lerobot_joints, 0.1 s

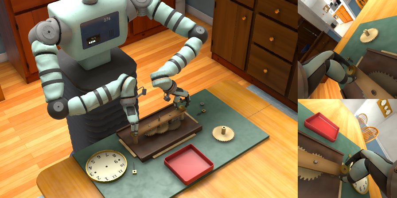R joints 46 25 -64 110 62 -137 150, 414 -61 103, 0 0 -100, 91 -42 0, 18, tips 12 18 104, 13 61 106, 5 36 62. L joints 63 43 -81 108 105 -143 -150, 414 196 102, 0 0 -100, -27 -96 0, 18, tips 13 -18 104, 13 -61 105, 5 -37 62. Torso joints 286. Base. Camera 1453 -682 1264, -64 43 -63, 58 81 -3
{"right_j1.pos": 45.8, "right_j2.pos": 24.7, "right_j3.pos": -64.5, "right_j4.pos": 109.7, "right_j5.pos": 62.4, "right_j6.pos": -137.0, "right_j7.pos": 150.3, "right_grip.pos": 23, "right_thumb_x.pos": 12.4, "right_thumb_y.pos": 17.9, "right_thumb_z.pos": 104.3, "right_index_x.pos": 12.7, "right_index_y.pos": 61.2, "right_index_z.pos": 105.6, "right_middle_x.pos": 5.1, "right_middle_y.pos": 36.3, "right_middle_z.pos": 62.0, "left_j1.pos": 62.9, "left_j2.pos": 42.5, "left_j3.pos": -80.7, "left_j4.pos": 107.7, "left_j5.pos": 104.5, "left_j6.pos": -143.0, "left_j7.pos": -150.0, "left_grip.pos": 23, "left_thumb_x.pos": 12.9, "left_thumb_y.pos": -18.1, "left_thumb_z.pos": 104.4, "left_index_x.pos": 13.1, "left_index_y.pos": -61.5, "left_index_z.pos": 105.3, "left_middle_x.pos": 5.0, "left_middle_y.pos": -36.8, "left_middle_z.pos": 61.8, "t1.pos": 285.8, "forward.pos": 0.0, "left.pos": 0.0, "turn_left.pos": 0.0}

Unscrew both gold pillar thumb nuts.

{"right_j1.pos": 45.8, "right_j2.pos": 24.7, "right_j3.pos": -64.5, "right_j4.pos": 109.8, "right_j5.pos": 62.5, "right_j6.pos": -137.0, "right_j7.pos": 150.2, "right_grip.pos": 17, "right_thumb_x.pos": 12.4, "right_thumb_y.pos": 21.9, "right_thumb_z.pos": 104.3, "right_index_x.pos": 12.6, "right_index_y.pos": 56.2, "right_index_z.pos": 105.6, "right_middle_x.pos": 5.1, "right_middle_y.pos": 36.6, "right_middle_z.pos": 61.6, "left_j1.pos": 63.0, "left_j2.pos": 42.5, "left_j3.pos": -80.7, "left_j4.pos": 107.6, "left_j5.pos": 104.6, "left_j6.pos": -143.0, "left_j7.pos": -149.9, "left_grip.pos": 18, "left_thumb_x.pos": 12.9, "left_thumb_y.pos": -22.1, "left_thumb_z.pos": 104.4, "left_index_x.pos": 13.1, "left_index_y.pos": -57.5, "left_index_z.pos": 105.3, "left_middle_x.pos": 5.0, "left_middle_y.pos": -36.9, "left_middle_z.pos": 62.0, "t1.pos": 285.8, "forward.pos": 0.1, "left.pos": 0.1, "turn_left.pos": 0.0}
